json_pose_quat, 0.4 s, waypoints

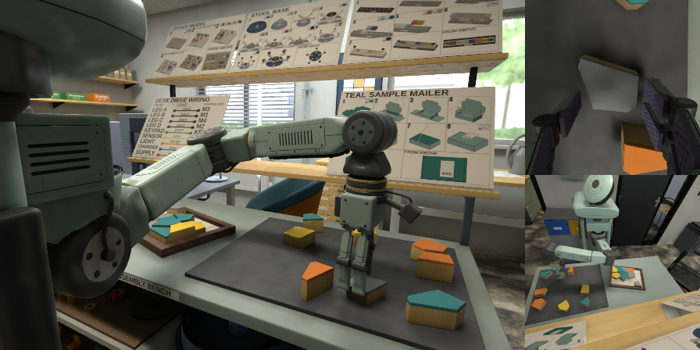R 521 -326 48, 0 0 -100, -99 17 0, 62. Base. Camera 11 -396 310, 87 45 -18, 46 -89 1
{"arm": {"position": [0.521, -0.326, 0.048], "rotation": [0.000, 0.645, -0.765, 0.001], "gripper": 0.062}, "base": [0.000, 0.000, 0.000]}

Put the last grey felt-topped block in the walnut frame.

{"arm": {"position": [0.521, -0.326, 0.041]}}
